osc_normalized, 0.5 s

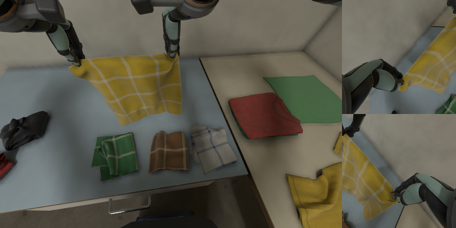R 510 -39 393, 0 0 -100, 98 18 -1, 0, tips 14 40 103, 18 45 106, 2 39 103. L 500 163 382, -2 0 -100, -100 -2 2, 0, tips 12 -42 102, 18 -45 105, 5 -46 105. Base. Head -5 38. Camera 227 -7 566, 57 -7 -82, -8 -100 3

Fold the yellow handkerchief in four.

[0.006, -0.008, -0.057, 0.002, -0.011, -0.163, 1.00, 0.000, 0.000, 0.000, 0.000, 0.000, 0.000, 0.000, 0.000, 0.000, 0.004, 0.002, 0.007, 0.077, -0.022, 0.050, 1.00, 0.000, 0.000, 0.000, 0.000, 0.000, 0.000, 0.000, 0.000, 0.000, 0.000, 0.000, 0.000, 0.000, 0.000]
